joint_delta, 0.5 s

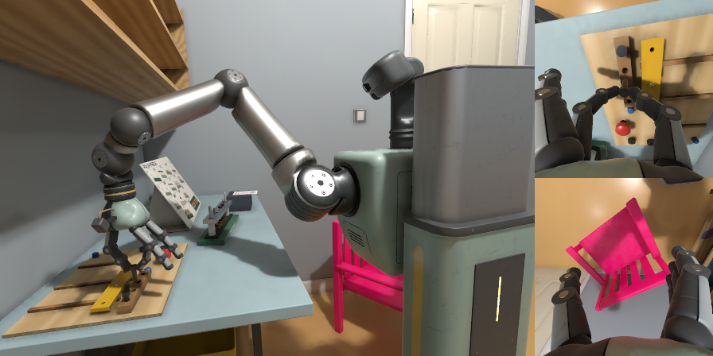R joints -18 141 18 97 -74 46 30, 485 -429 134, 0 0 -100, 0 100 0, 126, tips 0 -75 145, 23 74 147, 0 74 147, -23 74 147. L joints 145 20 76 112 56 44 9, 123 641 79, -2 -4 -100, 33 94 -4, 11, tips 0 16 145, 23 -89 139, 0 -13 147, -23 -93 136. Torso joints 446. Base. Camera -491 492 338, 95 -26 -15, -27 -96 -6

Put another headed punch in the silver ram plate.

L503398606477525549674489t500496499i500503501m500507497r500506504
